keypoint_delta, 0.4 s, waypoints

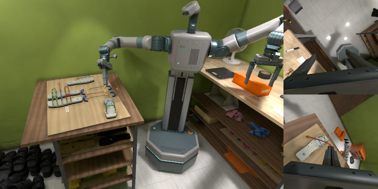R -232 611 1179, 11 71 -70, -44 -60 -67, 2. L 712 462 974, 0 100 0, -99 0 12, 128. Base. Camera 833, 2 51 86, 100 -4 0

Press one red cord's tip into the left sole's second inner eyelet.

R506501503498497496502503503 L500500500500500499500500499 B500500500
